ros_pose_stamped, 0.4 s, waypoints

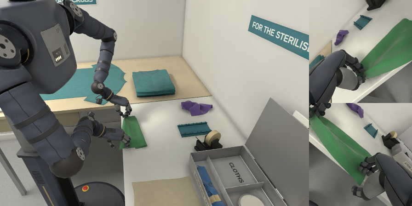R 265 64 862, 13 5 -99, 92 36 14, 42, tips 15 19 124, 21 75 125, 4 76 125, -12 76 122, -28 78 109. L 255 267 892, 12 1 -99, -99 -9 -12, 1, tips 16 -41 123, 21 -56 124, 4 -57 125, -13 -52 122, -28 -54 109. Base. Camera 496 -663 1611, -6 83 -56, 100 6 -1
right_pose: {position: {x: 0.2652, y: 0.0639, z: 0.8616}, orientation: {x: 0.562, y: 0.824, z: 0.056, w: 0.040}}
right_gripper: {position: 0.0419}
right_thumb: {thumb_x: 0.0152, thumb_y: 0.0186, thumb_z: 0.1238}
right_index: {index_x: 0.0211, index_y: 0.0748, index_z: 0.1251}
right_middle: {middle_x: 0.0040, middle_y: 0.0761, middle_z: 0.1255}
right_ring: {ring_x: -0.0124, ring_y: 0.0757, ring_z: 0.1218}
right_little: {little_x: -0.0277, little_y: 0.0780, little_z: 0.1092}
left_pose: {position: {x: 0.2547, y: 0.2665, z: 0.8916}, orientation: {x: -0.736, y: 0.674, z: -0.041, w: 0.045}}
left_gripper: {position: 0.0008}
left_thumb: {thumb_x: 0.0159, thumb_y: -0.0405, thumb_z: 0.1228}
left_index: {index_x: 0.0212, index_y: -0.0556, index_z: 0.1243}
left_middle: {middle_x: 0.0044, middle_y: -0.0570, middle_z: 0.1248}
left_ring: {ring_x: -0.0126, ring_y: -0.0525, ring_z: 0.1217}
left_little: {little_x: -0.0280, little_y: -0.0543, little_z: 0.1093}
base: {forward: 0.0000, left: 0.0000, turn_left: 0.000}

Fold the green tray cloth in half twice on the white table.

right_pose: {position: {x: 0.2605, y: 0.0620, z: 0.8573}, orientation: {x: 0.560, y: 0.820, z: 0.096, w: 0.065}}
right_gripper: {position: 0.0416}
right_thumb: {thumb_x: 0.0153, thumb_y: 0.0185, thumb_z: 0.1238}
right_index: {index_x: 0.0212, index_y: 0.0749, index_z: 0.1251}
right_middle: {middle_x: 0.0041, middle_y: 0.0757, middle_z: 0.1248}
right_ring: {ring_x: -0.0123, ring_y: 0.0757, ring_z: 0.1218}
right_little: {little_x: -0.0277, little_y: 0.0782, little_z: 0.1092}
left_pose: {position: {x: 0.2505, y: 0.2657, z: 0.8912}, orientation: {x: -0.734, y: 0.672, z: -0.063, w: 0.068}}
left_gripper: {position: 0.0000}
left_thumb: {thumb_x: 0.0161, thumb_y: -0.0431, thumb_z: 0.1217}
left_index: {index_x: 0.0210, index_y: -0.0533, index_z: 0.1235}
left_middle: {middle_x: 0.0044, middle_y: -0.0572, middle_z: 0.1246}
left_ring: {ring_x: -0.0126, ring_y: -0.0524, ring_z: 0.1217}
left_little: {little_x: -0.0279, little_y: -0.0542, little_z: 0.1093}
base: {forward: 0.0001, left: 0.0000, turn_left: 0.000}
